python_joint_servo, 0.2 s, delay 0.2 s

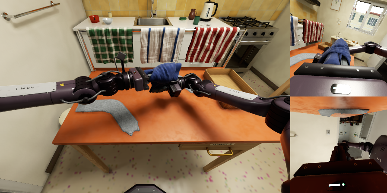R joints 80 40 -103 71 17 76 -104, 546 -43 980, -31 95 0, -94 -30 -16, 4. L joints 101 50 -112 117 16 6 -78, 506 -67 1099, 30 -95 0, -93 -30 21, 5. Torso joints 642. Base. Head 0 46. Camera 137 0 1354, 69 0 -72, 0 -100 0
right.servo_j([1.390, 0.701, -1.806, 1.241, 0.293, 1.328, -1.821])
right.gripper.move(0.004)
left.servo_j([1.765, 0.869, -1.956, 2.040, 0.271, 0.113, -1.360])
left.gripper.move(0.005)
torso.move(0.642)
base.move(0.000, 0.000, 0.000)
head.move(0.000, 0.800)

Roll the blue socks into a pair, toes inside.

right.servo_j([1.389, 0.616, -1.786, 1.108, 0.373, 1.372, -1.933])
right.gripper.move(0.000)
left.servo_j([1.727, 0.884, -1.901, 2.077, 0.229, 0.085, -1.104])
left.gripper.move(0.000)
base.move(0.000, 0.000, -0.001)
